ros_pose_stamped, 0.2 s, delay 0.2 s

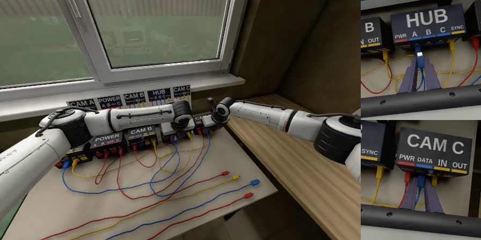R 663 -103 50, 36 15 -92, 39 -92 0, 17. L 559 70 91, 36 15 -92, 39 -92 0, 17. Base. Camera 154 7 561, 76 7 -65, 9 -100 0
right_pose: {position: {x: 0.6629, y: -0.1033, z: 0.0498}, orientation: {x: -0.961, y: -0.195, z: -0.193, w: 0.038}}
right_gripper: {position: 0.0168}
left_pose: {position: {x: 0.5591, y: 0.0695, z: 0.0908}, orientation: {x: -0.960, y: -0.197, z: -0.195, w: 0.039}}
left_gripper: {position: 0.0168}
base: {forward: 0.0000, left: 0.0000, turn_left: 0.000}

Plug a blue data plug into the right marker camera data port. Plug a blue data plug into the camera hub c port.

right_pose: {position: {x: 0.6732, y: -0.0986, z: 0.0505}, orientation: {x: -0.961, y: -0.194, z: -0.195, w: 0.039}}
right_gripper: {position: 0.0000}
left_pose: {position: {x: 0.5591, y: 0.0695, z: 0.0909}, orientation: {x: -0.960, y: -0.197, z: -0.195, w: 0.039}}
left_gripper: {position: 0.0000}
